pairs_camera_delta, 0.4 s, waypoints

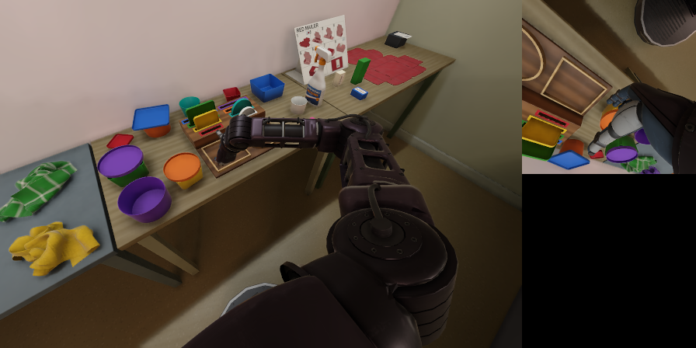R -135 -95 637, -58 -41 70, 2 85 52, 73, tips 12 -5 104, 18 78 107, 3 82 105, -10 82 103, -23 80 90. Base. Head -36 53. Camera 628, 0 -60 -80

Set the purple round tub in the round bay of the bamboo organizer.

position x=-50 y=+7 z=-5 rotation rx=-10.8 ry=+2.3 rz=+21.8 grip=-30 thumb thumb_x=+0 thumb_y=+15 thumb_z=+1 index index_x=+0 index_y=-15 index_z=-1 middle middle_x=+0 middle_y=-19 middle_z=+0 ring ring_x=+0 ring_y=-17 ring_z=+0 little little_x=+0 little_y=-19 little_z=+2 | base forward=+0 left=+0 turn_left=+0.0
